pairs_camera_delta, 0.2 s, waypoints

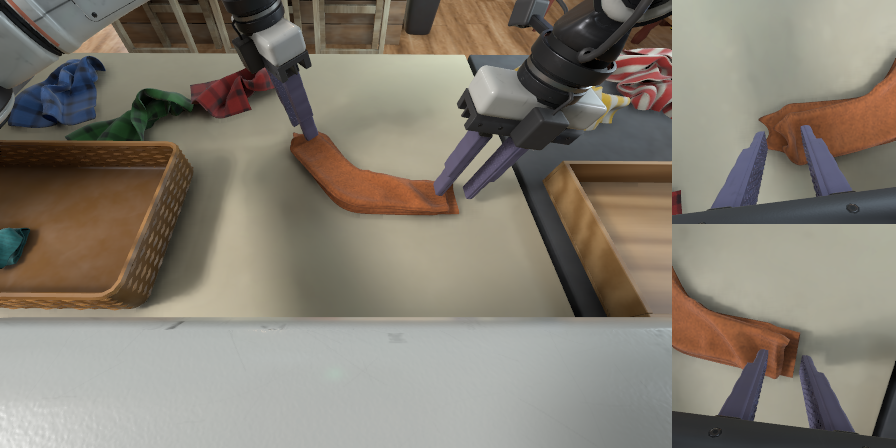R 185 -57 411, -16 50 85, 99 9 13, 39. L -59 -179 481, 21 49 85, 54 66 -52, 41. Base. Head 0 60. Camera 1144, 0 -50 -87

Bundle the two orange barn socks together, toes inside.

R: position x=+3 y=-9 z=-15 rotation rx=+0.0 ry=+0.1 rz=+0.0 | L: position x=+0 y=-9 z=-11 rotation rx=-3.0 ry=-5.1 rz=+4.1 | base forward=+0 left=+0 turn_left=+0.0
